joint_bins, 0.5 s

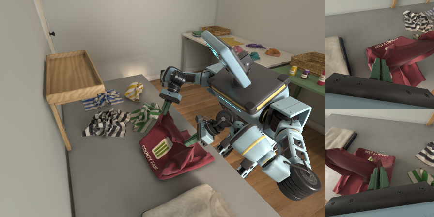R joints 115 45 -61 127 67 -82 44, 524 -118 1004, 60 36 -72, 54 -84 2, 4. L joints 118 50 -66 128 68 -76 44, 521 131 995, 59 -37 -71, -55 -83 -2, 4. Torso joints 321. Base. Camera 894 660 1611, -35 -75 -56, -91 42 0

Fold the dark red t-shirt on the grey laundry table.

112 146 134 137 167 150 67 0 118 144 128 129 171 151 60 14 128 128 128 128
